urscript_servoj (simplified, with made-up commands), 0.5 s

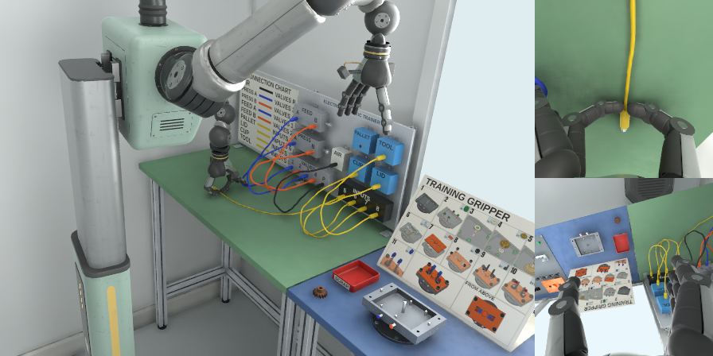R joints 151 44 -136 108 -80 39 50, 478 -312 1337, 0 0 -100, 0 100 0, 126, tips 0 -75 145, 23 74 147, 0 74 147, -23 74 147. L joints 71 54 -118 110 -52 -30 152, 376 306 860, 6 8 -99, -98 -20 -7, 3, tips 0 13 128, 23 -107 124, 0 -8 131, -23 -100 132. Torso joints 912. Base. Camera -312 -1207 1707, 46 78 -42, 88 -48 6
right: servoj([2.6321, 0.7592, -2.3705, 1.8848, -1.4044, 0.6727, 0.8795])
right: rq_move(0)
right: set_thumb([0.000, -0.075, 0.145])
right: set_index([0.023, 0.074, 0.147])
right: set_middle([0.000, 0.074, 0.147])
right: set_ring([-0.023, 0.074, 0.147])
left: servoj([1.2354, 0.9451, -2.0624, 1.9119, -0.9109, -0.5208, 2.6576])
left: rq_move(248)
left: set_thumb([0.000, 0.013, 0.128])
left: set_index([0.023, -0.107, 0.124])
left: set_middle([0.000, -0.008, 0.131])
left: set_ring([-0.023, -0.100, 0.132])
set_torso([0.912])
set_base([0.000, 0.000, 0.0000])

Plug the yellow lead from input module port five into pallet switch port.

right: servoj([2.6333, 0.7590, -2.3697, 1.8854, -1.4052, 0.6737, 0.8801])
left: servoj([1.2291, 0.9413, -2.0647, 1.8997, -0.9091, -0.5112, 2.6556])
left: rq_move(255)
left: set_thumb([0.000, -0.002, 0.119])
left: set_index([0.023, -0.099, 0.133])
left: set_middle([0.000, 0.017, 0.111])
left: set_ring([-0.023, -0.092, 0.137])
